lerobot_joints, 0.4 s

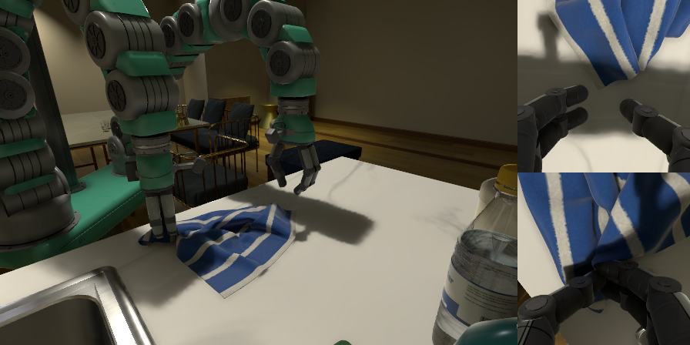R joints 14 2 -8 31 20 17 37, 441 -288 940, 0 0 -100, 47 -88 0, 0, tips 0 -7 145, 12 3 146, -12 4 146. L joints -26 17 -3 8 3 31 0, 660 -140 980, 0 0 -100, -86 51 0, 29, tips 0 24 145, 12 -22 147, -12 -22 147. Camera 693 -691 1211, -17 92 -35, 98 18 -2
{"right_j1.pos": 14.2, "right_j2.pos": 2.1, "right_j3.pos": -7.9, "right_j4.pos": 30.8, "right_j5.pos": 20.1, "right_j6.pos": 17.3, "right_j7.pos": 37.1, "right_grip.pos": 0, "right_thumb_x.pos": 0.0, "right_thumb_y.pos": -6.7, "right_thumb_z.pos": 145.4, "right_index_x.pos": 11.5, "right_index_y.pos": 3.3, "right_index_z.pos": 146.4, "right_middle_x.pos": -11.5, "right_middle_y.pos": 4.4, "right_middle_z.pos": 146.4, "left_j1.pos": -25.9, "left_j2.pos": 17.5, "left_j3.pos": -2.8, "left_j4.pos": 8.2, "left_j5.pos": 3.4, "left_j6.pos": 31.5, "left_j7.pos": -0.1, "left_grip.pos": 23, "left_thumb_x.pos": 0.0, "left_thumb_y.pos": 23.5, "left_thumb_z.pos": 145.3, "left_index_x.pos": 11.5, "left_index_y.pos": -22.2, "left_index_z.pos": 146.7, "left_middle_x.pos": -11.5, "left_middle_y.pos": -22.2, "left_middle_z.pos": 146.7}

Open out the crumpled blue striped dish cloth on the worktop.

{"right_j1.pos": 14.2, "right_j2.pos": 2.1, "right_j3.pos": -7.9, "right_j4.pos": 30.8, "right_j5.pos": 20.1, "right_j6.pos": 17.3, "right_j7.pos": 37.1, "right_grip.pos": 12, "right_thumb_x.pos": 0.0, "right_thumb_y.pos": -21.8, "right_thumb_z.pos": 145.3, "right_index_x.pos": 11.5, "right_index_y.pos": 21.4, "right_index_z.pos": 146.4, "right_middle_x.pos": -11.5, "right_middle_y.pos": 21.4, "right_middle_z.pos": 146.3, "left_j1.pos": -26.2, "left_j2.pos": 17.4, "left_j3.pos": -2.7, "left_j4.pos": 8.6, "left_j5.pos": 3.3, "left_j6.pos": 31.1, "left_j7.pos": 6.0, "left_grip.pos": 23, "left_thumb_x.pos": 0.0, "left_thumb_y.pos": 24.1, "left_thumb_z.pos": 145.5, "left_index_x.pos": 11.5, "left_index_y.pos": -22.2, "left_index_z.pos": 146.8, "left_middle_x.pos": -11.5, "left_middle_y.pos": -22.2, "left_middle_z.pos": 146.8}
